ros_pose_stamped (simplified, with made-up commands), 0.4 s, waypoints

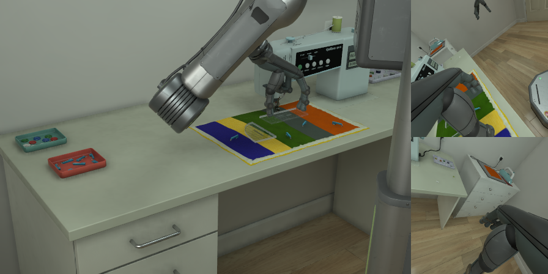R 567 -451 185, 0 0 -100, 100 0 0, 114, tips 18 -13 147, 25 124 148, 5 125 149, -15 125 145, -33 123 122. L 366 326 132, -3 -5 -100, -61 79 -2, 84, tips 18 -4 148, 28 -106 149, 8 -107 149, -12 -48 79, -26 -47 71. Camera -1150 254 710, 90 18 -41, 20 -98 0
right_pose: {position: {x: 0.5675, y: -0.4512, z: 0.1854}, orientation: {x: -0.707, y: -0.707, z: 0.001, w: 0.001}}
right_gripper: {position: 0.1142}
right_thumb: {thumb_x: 0.0177, thumb_y: -0.0126, thumb_z: 0.1470}
right_index: {index_x: 0.0251, index_y: 0.1241, index_z: 0.1484}
right_middle: {middle_x: 0.0047, middle_y: 0.1246, middle_z: 0.1491}
right_ring: {ring_x: -0.0149, ring_y: 0.1251, ring_z: 0.1447}
right_little: {little_x: -0.0334, little_y: 0.1229, little_z: 0.1224}
left_pose: {position: {x: 0.3661, y: 0.3258, z: 0.1315}, orientation: {x: 0.322, y: -0.946, z: 0.018, w: 0.021}}
left_gripper: {position: 0.0843}
left_thumb: {thumb_x: 0.0179, thumb_y: -0.0044, thumb_z: 0.1481}
left_index: {index_x: 0.0281, index_y: -0.1062, index_z: 0.1494}
left_middle: {middle_x: 0.0076, middle_y: -0.1069, middle_z: 0.1491}
left_ring: {ring_x: -0.0119, ring_y: -0.0481, ring_z: 0.0785}
left_little: {little_x: -0.0257, little_y: -0.0466, little_z: 0.0709}

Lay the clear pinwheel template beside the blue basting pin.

finished: true
